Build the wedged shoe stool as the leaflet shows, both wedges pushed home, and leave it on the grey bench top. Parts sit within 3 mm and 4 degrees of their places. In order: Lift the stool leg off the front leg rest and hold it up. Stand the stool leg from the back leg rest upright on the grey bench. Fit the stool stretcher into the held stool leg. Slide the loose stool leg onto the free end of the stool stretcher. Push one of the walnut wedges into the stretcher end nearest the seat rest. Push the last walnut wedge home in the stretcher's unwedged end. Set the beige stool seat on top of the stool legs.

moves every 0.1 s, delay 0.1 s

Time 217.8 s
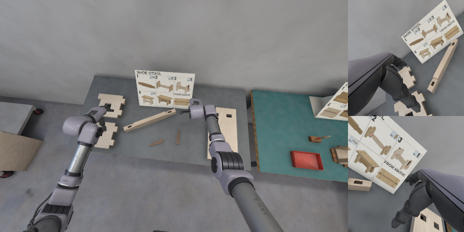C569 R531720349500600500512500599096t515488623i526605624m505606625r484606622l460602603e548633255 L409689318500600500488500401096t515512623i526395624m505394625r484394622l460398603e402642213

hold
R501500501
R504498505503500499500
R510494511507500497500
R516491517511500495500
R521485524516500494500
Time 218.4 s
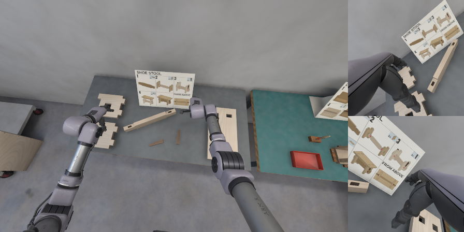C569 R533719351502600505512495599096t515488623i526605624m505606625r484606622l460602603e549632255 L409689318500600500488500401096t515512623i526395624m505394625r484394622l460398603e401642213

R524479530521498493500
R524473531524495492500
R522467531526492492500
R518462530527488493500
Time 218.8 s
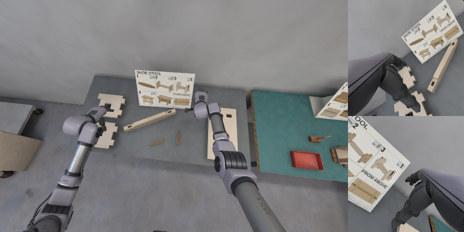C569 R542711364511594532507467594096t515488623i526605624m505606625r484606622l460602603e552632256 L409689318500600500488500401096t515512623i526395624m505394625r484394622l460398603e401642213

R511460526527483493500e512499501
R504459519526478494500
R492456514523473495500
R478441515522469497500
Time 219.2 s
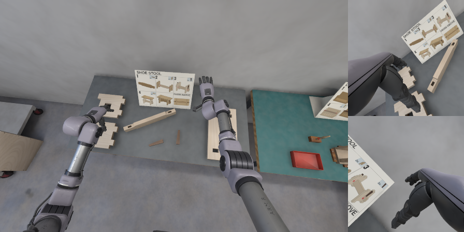C569 R547694376507574567482435574096t515488623i526605624m505606625r484606622l460602603e557632256 L409689318500600500488500401096t515512623i526395624m505394625r484394622l460398603e401642213

R458420519520465500500
R447406517517461501500
R447408507511460498500
R456422496504463494500
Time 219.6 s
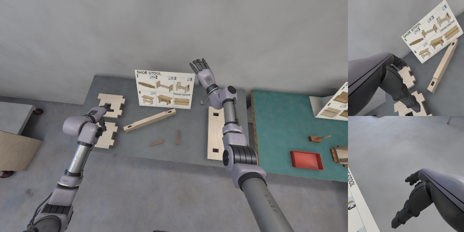C569 R531663383472552580453419536096t515488623i526605624m505606625r484606622l460602603e558627262 L409689318500600500488500401096t515512623i526395624m505394625r484394622l460398603e401642213

R466437489498468490500
R477449486494473487500
R487459485491478486500
R496467485490483485500
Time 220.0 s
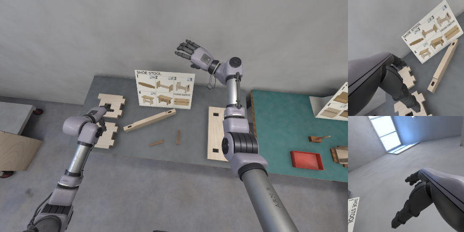C569 R515636378445558560432427509096t515488623i526605624m505606625r484606622l460602603e555617270 L409689319500600500488500401096t515512623i526395624m505394625r484394622l460398603e401642213

R501473487490489486500
R503479490491493488500
R504484493493495491500
R504490495495497494500
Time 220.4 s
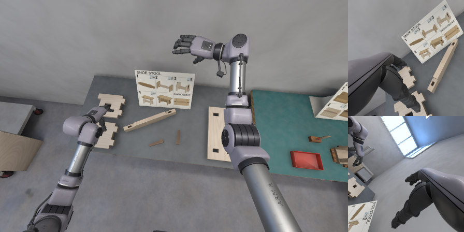C569 R515626372450576541418443505096t515488623i526605624m505606625r484606622l460602603e553610275 L409689318500600500488500401096t515512623i526395624m505394625r484394622l460398603e401642213

hold
hold
hold
L501500501
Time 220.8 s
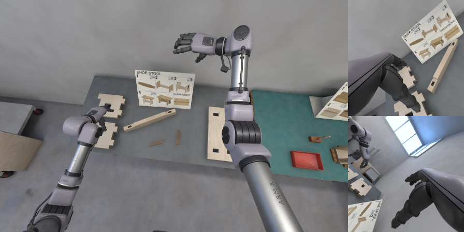C569 R516623371453580537415448505096t515488623i526605624m505606625r484606622l460602603e553608276 L409689318500600500488500401096t515512623i526395624m505394625r484394622l460398603e401642213

L503499506501501502500
L507499513501503505500
L513498524502505508500
L519497534503506511500
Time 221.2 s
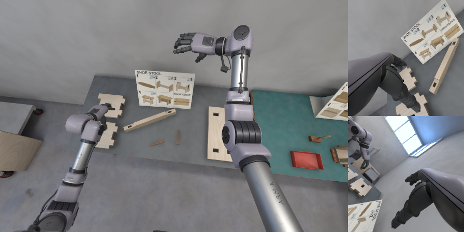C569 R516623371453580537415448505096t515488623i526605624m505606625r484606622l460602603e553607276 L410689322495600501486501401096t515512623i526395624m505394625r484394622l460398603e405644216

L523495541504507514500
L526495545504508516500
L526495542503508515500
L524495538502507514500
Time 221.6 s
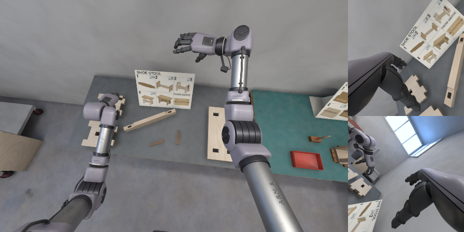C569 R516623371453580537415448505096t515488623i526605624m505606625r484606622l460602603e553607276 L419687339477597508475502403096t515512623i526395624m505394625r484394622l460398603e425649231

R499500500 L517495528502506510500
L512496519502504507500
L505499509501502504500
hold
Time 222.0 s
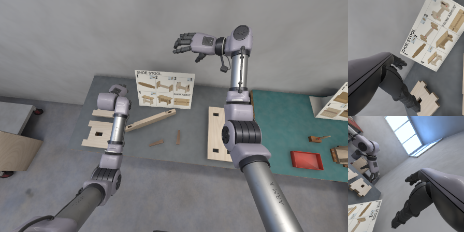C569 R516623371453580537415448505096t515488623i526605624m505606625r484606622l460602603e553607276 L425685350465593512468500405096t515512623i526395624m505394625r484394622l460398603e438647242

hold
hold
B500501501
B499509511
B496524527
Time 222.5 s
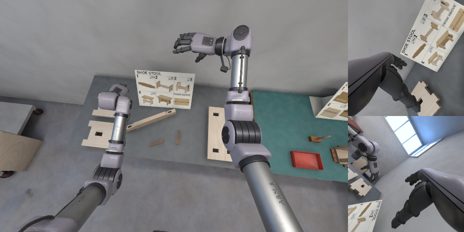C569 R516623371453580537415448505096t515488623i526605624m505606625r484606622l460602603e552607276 L426685350465593512468500405096t515512623i526395624m505394625r484394622l460398603e439647243

B493540545
B490550555
B490551556
R501500500 B492543548
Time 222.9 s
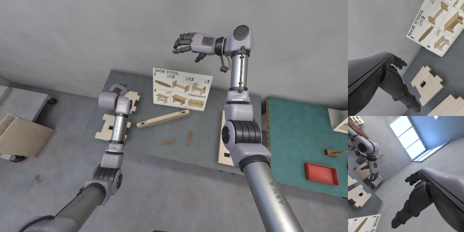C569 R516623371453580536415448505096t515488623i526605624m505606625r484606622l460602603e553607276 L425685350464593512468500405096t515512623i526395624m505394625r484394622l460398603e439647243

B495529533
B498512515
hold
hold
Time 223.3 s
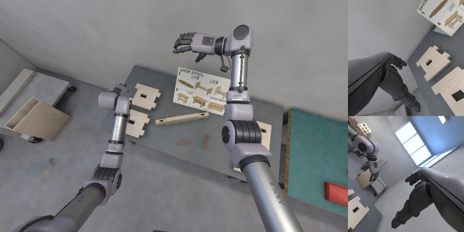C569 R516623371453580537415448505096t515488623i526605624m505606625r484606622l460602603e553607276 L425685350465593512468500405096t515512623i526395624m505394625r484394622l460398603e439647243

hold
hold
hold
hold
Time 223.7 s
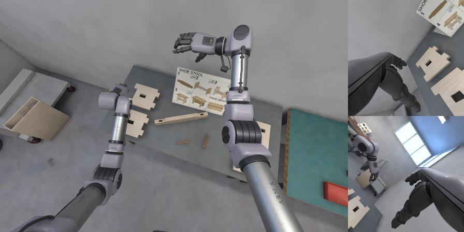C569 R516623371453580537415448505096t515488623i526605624m505606625r484606622l460602603e553607276 L426685350465593512468500405096t515512623i526395624m505394625r484394622l460398603e439647243

R500501500 L500501500
R500505500e500505500 L500505500e500505500
R500510500e500510500 L500510500e500510500
R500515500e500516500 L500515499e500516500
R500519500e500519500 L500519500e500520500
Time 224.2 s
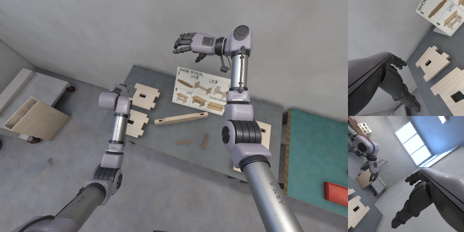C569 R516623371453580537415448505096t515488623i526605624m505606625r484606622l460602603e553607276 L426685350465593512468500405096t515512623i526395624m505394625r484394622l460398603e439647243

R500523500e500522500 L500524500e500522500
R500527500e500523499 L500527500e500522500
R500527500e500523499 L500526500e500522499
R500523500e500522500 L500523500e500521500
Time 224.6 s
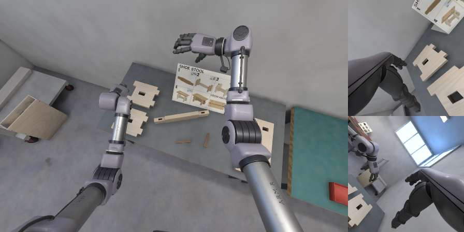C569 R516624371453580537415448505096t515488623i526605624m505606625r484606622l460602603e553607276 L426686350465593512468500405096t515512623i526395624m505394625r484394622l460398603e439647243

R500521500e500522500 L500521500e500521500
R500521500e500521500 L500521500e500521500
R500521500e500521500 L500521500e500521500
R500522500e500522500 L500522500e500522500
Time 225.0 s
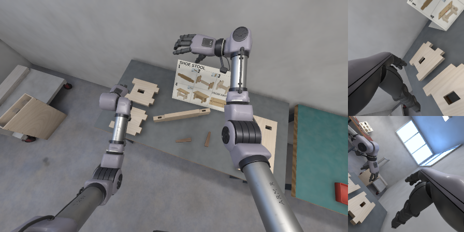C569 R516625371453580537415448505096t515488623i526605624m505606625r484606622l460602603e553608276 L426687350465593512468500405096t515512623i526395624m505394625r484394622l460398603e439647243

R500520500e500522500 L500521500e500522500
R500521500e500522500 L500521500e500522500
R500522500e500522500 L500522500e500522500
R500523500e500523500 L500522500e500522500
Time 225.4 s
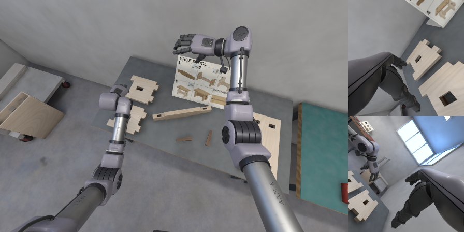C569 R516625371453580537415448505096t515488623i526605624m505606625r484606622l460602603e553608276 L426687350465593512468500405096t515512623i526395624m505394625r484394622l460398603e439647243

R500522500e500522500 L500522500e500522500
R500521500e500522500 L500521500e500522500
R500522500e500522500 L500522500e500522500
R500522500e500522500 L500522500e500521500
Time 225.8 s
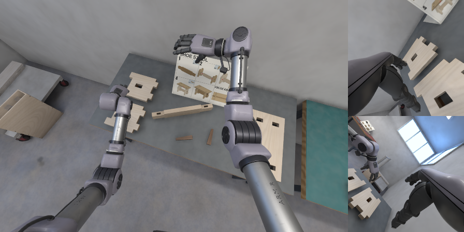C569 R516625371453580537415448505096t515488623i526605624m505606625r484606622l460602603e553608276 L426687350465593512468500405096t515512623i526395624m505394625r484394622l460398603e439647243

R500521500e500522500 L500522500e500522500
R500521500e500522500 L500521500e500522500
R500521500e500522500 L500521500e500522500
R500521500e500521500 L500521500e500521500
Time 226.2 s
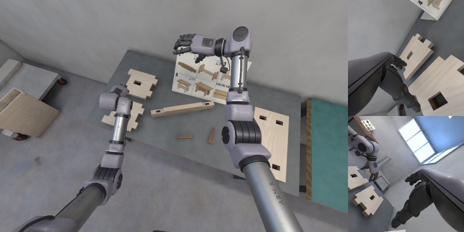C569 R516625371453580537415448505096t515488623i526605624m505606625r484606622l460602603e553608276 L426687350465593512468500405096t515512623i526395624m505394625r484394622l460398603e439647243

R500521500e500521500 L500521500e500521500
R500521500e500521500 L500521500e500521500
R500518500e500521500 L500518500e500521500
R500513500e500518501 L500513500e499519501
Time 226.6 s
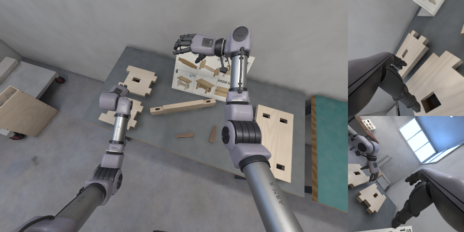C569 R516625371453580537415448505096t515488623i526605624m505606625r484606622l460602603e553608276 L426687350465593512468500405096t515512623i526395624m505394625r484394622l460398603e439647243

R500508500e500512501 L500508500e499513500
hold
hold
hold
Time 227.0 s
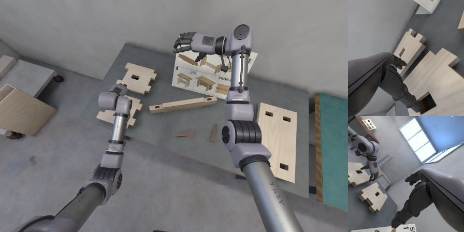C569 R516623371453580537415448505096t515488623i526605624m505606625r484606622l460602603e553607276 L426685350465593512468500405096t515512623i526395624m505394625r484394622l460398603e439647243

hold
L500505500t500498501i500502501m500502500r500502500l500502501
L501509500t500496501i500505501m500505500r500505500l501503502
L502515500t500496501
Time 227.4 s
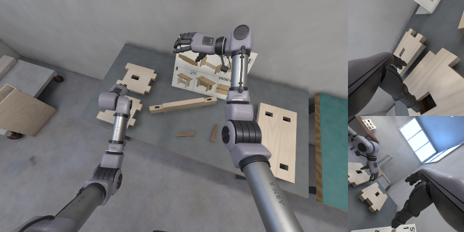C569 R516623371453580537415448505096t515488623i526605624m505606625r484606622l460602603e553607276 L426685350465593512468500405096t515512623i526395625m505394625r484394622l460398603e439647243

L502519500t500495501i499505500m500505500r500505500l500502501
L501519500t500494500i500505500m500505500r500505500l501504502
L500517500i500505500m500505500r500505500l501504502
L500513500t500496500i500505500m500505500r500505500l501504502
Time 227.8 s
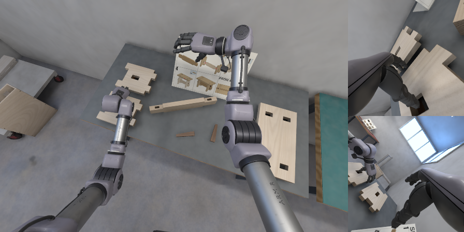C569 R516623371453580537415448505096t515488623i526605624m505606625r484606622l460602603e553607276 L426692350464593512468500405089t515505625i525402625m505401625r485401622l461403606e440647243

L500509499t500495500i500505500m500505500r500505500l501504502
L500504500t500494500i500505500m500505500r500505500l501504502
Lt500499500i500505500m500505500r500505500l501504501
L500501500t500501500i500499500m500505500r500505500l501504501
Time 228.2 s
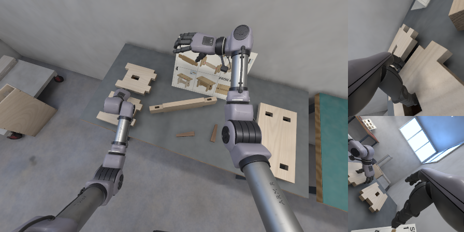C569 R516623371453580537415448505096t515488623i526605624m505606625r484606622l460602603e553607276 L426696350465593512468500405078t515500624i525408625m505407625r485407622l462408608e440647242

Lt500491501i500503500m500501500r500505500l501503501
Lt501475500i499510501m500503500r500502500
Lt502462497i499518500m500507499r500504500
Rt500502501i500499501m500498500r500498500l500499501 Lt502461496i499519500m500509500
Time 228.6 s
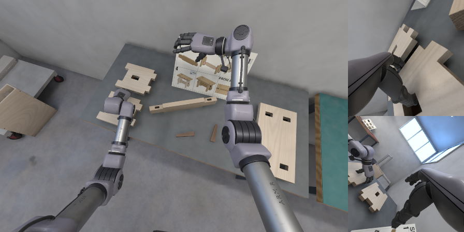C569 R516623371453580537415448505096t515488623i526605624m505606625r484606622l460602603e553607276 L426696350465593512468500405077t515500624i525409625m505408625r485409621l464415610e440647242

Rt500505501i500495501m500495500r500495500l501496502 Li498520499m500511499r500506500
Rt500508501i499492501m500492500r501492500l501494503 L500500501
Rt500510501i499491500m500490500r501490500l502493503 L500496501
Rt500510500i500494499m500489500r501490500l501494503 L500491500
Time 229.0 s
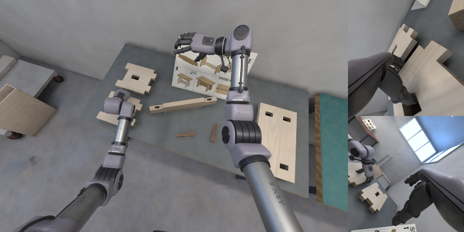C569 R516623371453580537415448505092t515493624i525598627m505602625r484601622l461598605e553607276 L426696350465593512468500405075t515498624i525409625m505408625r485409621l464414610e440647242

Rt500510500m500489500r501489500l501494502 L501481501
Rt500511500i500496499m500489500r501489500l501493502 L504473503500500499500
Rt500511500i499493499m500489500r501489500l502492502 L511469508499499495500
Rt500505500i499491500m500495500r500495500l502492501 L520469512497498492500
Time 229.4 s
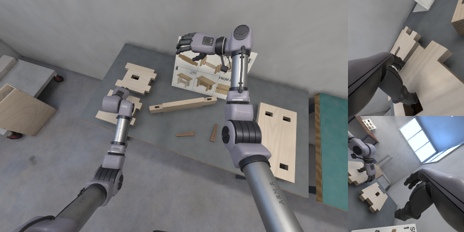C569 R516623371453580537415448505069t515506624i525591626m505588625r486587622l463590608e553607276 L427690350465593513468501405075t516498625i525409625m505409625r485409621l464414610e440647242

Rt500503500i500495500m500495500r500496500l501494500 L530471517496497488500
Rt500503500i500495500r500498500l501496500 L538473521496496484500
Rt500502500i500499500m500499500l500498500 L541476523496496483500
Rt500511499i500494500m500497500 L544476524496496482500
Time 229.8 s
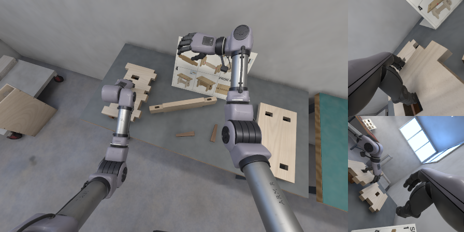C569 R516623371453580537415448505054t515512625i524583625m505580625r486581622l465581609e553607276 L439680356481598508472503404075t516498625i525409625m505409625r485409621l464414610e444644250

Rt500501500i500498500m500499500 L543478524495496482500
Rt500505500i500496500m500498500 L542478523495496482500
Rt500496500i500501500m500501500 L541478523496495482500
L543477523496495482500
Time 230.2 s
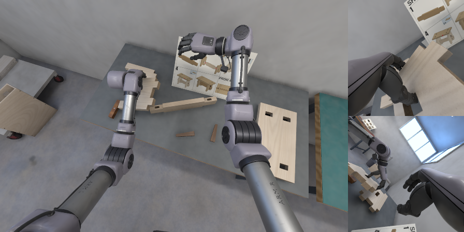C569 R516623371453580537415448505046t515517624i523579625m505578625r486580622l465580609e553607276 L458671366506600503478504402075t515498624i525409625m505408625r485409621l464414610e451637262

R501500500i500501500 L543477523496495482500
R501500501 L543478523496495482500
L542479522496496482500
L543478523496496482500
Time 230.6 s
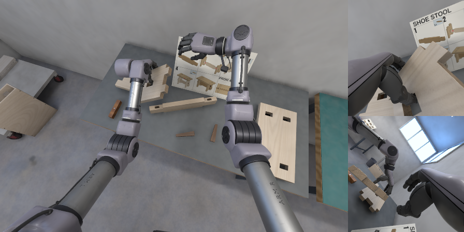C569 R516623371453580537415448505050t515515624i523579625m505579625r486580622l465580609e553607276 L476662375531595499486504401075t514498624i525409625m505408625r485409621l464414610e457628271

L540479522496496483500
R500500500 L535482519496496485500t506462496
L526487514497497488500
L517491509498498492500
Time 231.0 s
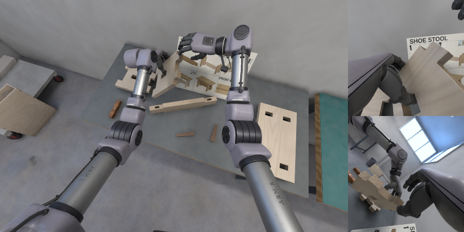C569 R516623371453580537415448505050t515515624i523579625m505579625r486580622l465580609e553607276 L494654383553584497492501400075t512498624i524409625m505408625r485408621l464414610e461618280

L508495505
L502496502499499499500
hold
L499499500t507462496
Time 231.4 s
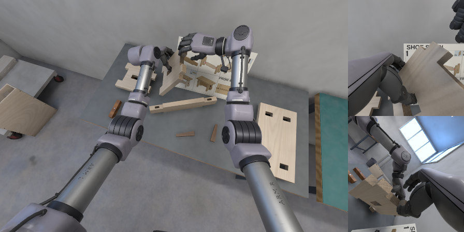C569 R516623371453580537415448505050t515515624i523579625m505579625r486580622l465580609e553607276 L499652386559580497494500400075t513498624i525409625m505408625r485408621l464414610e463615282

hold
hold
R501499501 L500498501498500500500
L501498501
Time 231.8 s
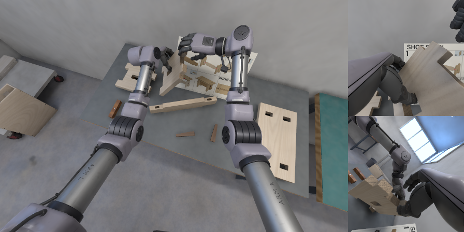C569 R516623371453580537415448505050t515515624i523579625m505579625r486580622l465580609e553607276 L499652386559580497495500400075t514498625i525409625m505408625r485409621l464414610e463615282

hold
L500498501
R500500501
hold
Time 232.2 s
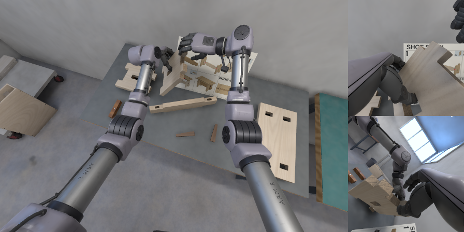C569 R517623371453580537415448505050t515515624i523579625m505579625r486580622l465580609e553607276 L499652386559580496495500400075t515498625i525409625m505408625r485409621l464414610e463614282

R499502501t500504500i500496500m500496500r500496500l501497500
R498506500501500500500t500505500i500495500m500495500r500495500l501495500
R495512500i500495500m500495500r500495500
R492517500501500500500t500504500i499495500m500495500r500495500l501495500
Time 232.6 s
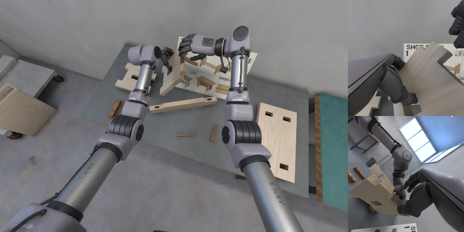C569 R516625371453580537415448505042t515518624i523575626m505575625r487576622l466577609e553607276 L499652386559580496495500400075t515498625i525409625m505408625r485409621l464414610e463614282

R490519500501500500500t500504500i500495500m500495500r500495500l501495500
R489518500i499495500m500495500r500495500
R489517501t500504500i499495500m500495500r500495500l501495500
R490517502t500504500i499494500m500495500r500495500l501495500 Lt507462495r500506501
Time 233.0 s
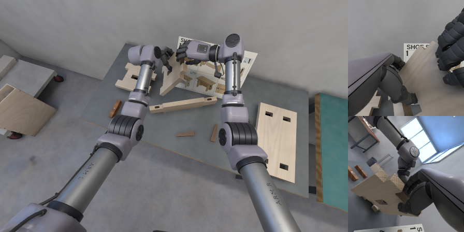C569 R512632371453580538415448504032t515522624i522569626m505570625r487570622l467571609e551609275 L499652386559580496495500400075t515498625i525409625m505408625r485409621l464414610e463614282

R491514501i499494500m500495500r500495500l501495500
R493510501t500504500i499494500m500495500r500495500l501495500
R496506501t500504500i499494500m500495500r500495500l501495500
Rt500504500i500499500m500495500r500495500l501495500 Lr499505500
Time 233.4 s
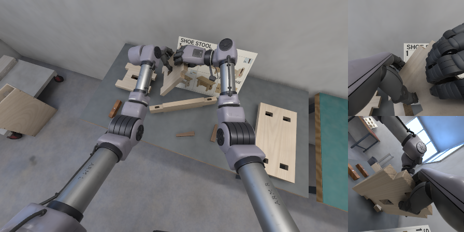C569 R509638371453580538415448504022t515526624i522563626m505564626r488564622l468565609e549609275 L499652386559581497495500400075t516498625i525409625m505408625r485409622l464414610e463614282

Rt500506498i500495498m500498499r501493500l501494500
Rt501519494i499490496m500496498r500497499 Lt504463496r499505500
Rt503531488i499484494m500493496r500495498
Rt503534487i499484494r500494498l500497499
Rt504534487i499483494m500492497r500495498
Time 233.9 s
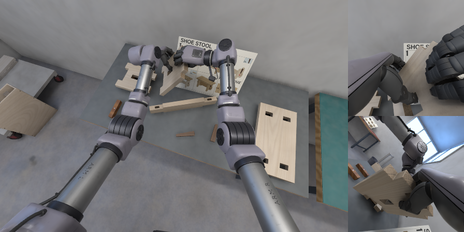C569 R508638371453580538415448504019t515527624i522561625m505561625r488561622l469560610e549609275 L499652386559581496495499400075t516498625i525409625m505408625r485409621l464414610e463614282

Rl500497499
Ri499482493l500498500
R500500501l500498500 L500499500500500500500t503481500i499510501m500505500r500503500
Lt501500500i500501500m500501500r500501500
Lt500501500i500499500m500499500r500499500
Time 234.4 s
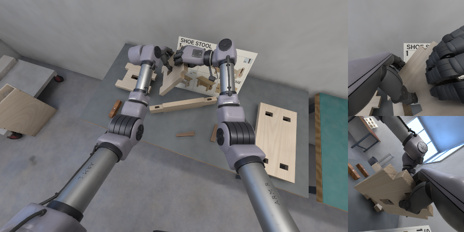C569 R508638371453580538415448504018t515528624i522561625m505561625r488561622l469560610e549609275 L499652386559581496494500400075t515498625i525408625m505408625r485408621l464414610e463614282

Rl500497499 Ll500499500
Lt500500501i500499500m500499500r500498500l500498499
Lt500501500m500499500r500498500
Rt503533486r500496499l499498500 Lt500504500i500495500m500496500r500495500l499495498
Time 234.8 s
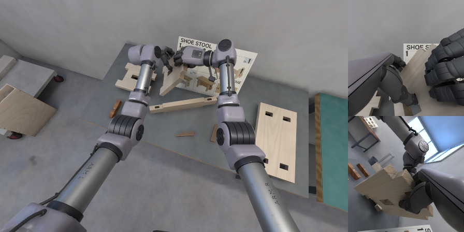C569 R508639371453580538415448504018t516528624i522561625m505561625r488561622l469560609e549609275 L500652386559581496494499400079t515500625i525406625m505406625r485407621l464414610e463614282

Lt500507499i501492500m500491500r499492500l498492497
L497499501t500509499i501490499m500490500r499490500l498490496
Rr500495498l499497499 L494497501t500508499i501493499m500492500r499491500l498491496
Rl499496499 L488493501
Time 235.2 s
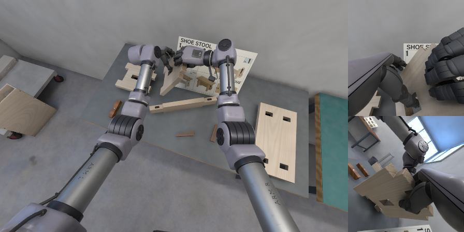C569 R508639371453580538415448504018t516528624i522561626m505561625r488561622l469560610e548608275 L499652386559581496494499400095t515507624i526398625m505398625r484399622l462406607e463614282

R500497500l499497499 L482490500
R502496498500500499500l499498500 L474491497500499502500l500498499
R504494494500499498500l499498500 L467496493501499505500
R507491490501498496500r500496499l499498500 L462503487501498509500
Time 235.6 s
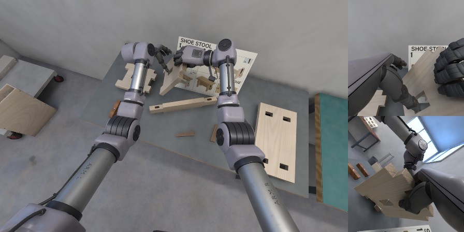C569 R509638371454580538414449504018t516528624i522561626m505561625r488560622l469559609e548609275 L492649385558581497495499400096t515512623i526394624m505394625r484393622l461400604e459616282

R510488486501498494500l499497499 L459510481501497513500
R512483483500498493500l499497499 L455514477501496516500
R512483481500498492500r500495498l499497499 L455516475501496517500
R512483480500498492500l499498500 L454517474500496517500
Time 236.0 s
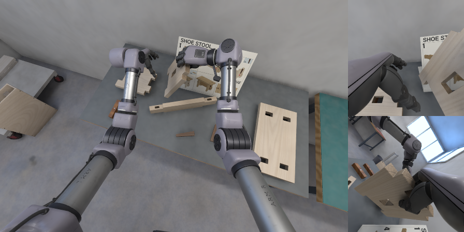C569 R513634365460583537410456501018t516528624i522561626m505561625r488561622l469559609e547615271 L474652378544590501499501400096t515512623i526394624m505394625r484393622l460399604e454626274

R512484480500499492500t502532487l499499500 L455517473500496517500
R511484480500499493500l499499500 L456516473501497517500
R510485481500498493500l499498499 L459515474501497516500
R508488484500498494500l499497499 L467511479500497512500
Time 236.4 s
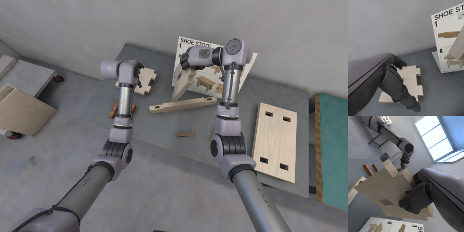C569 R518628357469587537406467500018t516528624i522561626m505561625r488560622l469560609e545619268 L455659367521598504505503400096t515512623i526394624m505394625r484393622l460399604e449636264

R506491489500499496500l498498500 L478508486500498509500
R504494494500500497500l498499500 L486504492500499506500
Rl498499500 L494502497
Rl498498499
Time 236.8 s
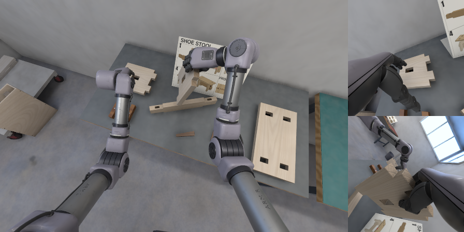C569 R521625352475589537404473498018t516528624i522561626m505561625r488560622l469560609e544621266 L444663360507600505508504400096t515512623i526394624m505394625r484393622l460399604e446640257

Rl498498500
Rl498499500
R501498500500500501500l498499500
Rl498498500
